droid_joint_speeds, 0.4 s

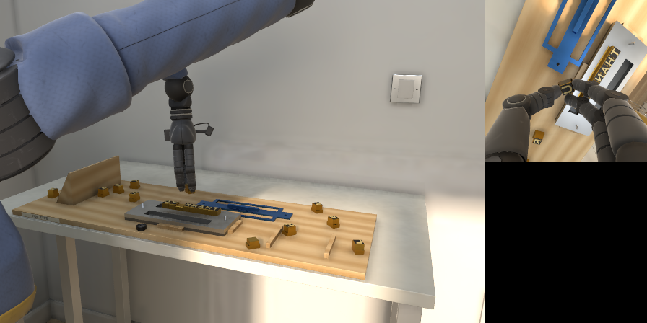R joints 114 23 -115 106 -77 20 -43, 713 -89 85, -8 -12 -99, -85 -51 13, 10, tips 0 -19 176, 15 19 178, -15 8 176. Torso joints 627. Base. Camera -232 -723 447, 87 42 -26, 44 -90 1

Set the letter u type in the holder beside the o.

[0.08, -0.05, -0.06, 0.14, 0.25, 0.23, 1.69, 1.00, 0.000, 0.000, 0.000, 0.000, 0.000, 0.000, 0.000, 0.000, 0.000, -0.003, 0.000, 0.000, 0.000]
